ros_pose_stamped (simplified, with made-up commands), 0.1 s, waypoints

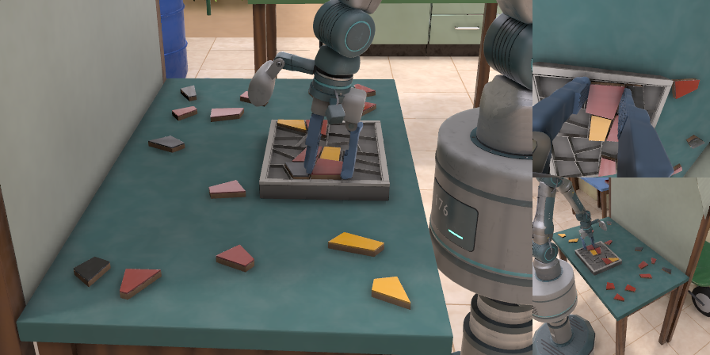R 421 -46 53, 15 -10 -98, 83 -53 18, 48. Base. Camera 870 1006 604, -29 -85 -45, -94 33 -2
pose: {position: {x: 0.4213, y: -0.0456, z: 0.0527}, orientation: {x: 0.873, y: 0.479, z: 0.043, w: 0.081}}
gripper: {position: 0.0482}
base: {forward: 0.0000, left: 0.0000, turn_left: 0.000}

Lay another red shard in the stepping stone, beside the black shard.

pose: {position: {x: 0.4212, y: -0.0452, z: 0.0525}, orientation: {x: 0.873, y: 0.479, z: 0.043, w: 0.082}}
gripper: {position: 0.0583}
base: {forward: 0.0011, left: 0.0000, turn_left: 0.000}
